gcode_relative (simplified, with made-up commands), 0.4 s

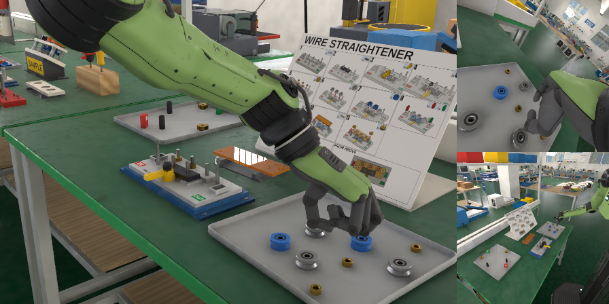R 305 -587 58, 0 -5 -100, 11 -99 5, 10, tips 17 29 106, 17 65 108, 6 43 74, -10 40 66. Base. Camera -321 -765 423, 81 47 -35, 51 -86 1

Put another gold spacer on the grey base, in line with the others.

G91 G1 X-1.5 Y-0.6 Z-22.9 A1.6 B0.0 C-3.8 S10.6
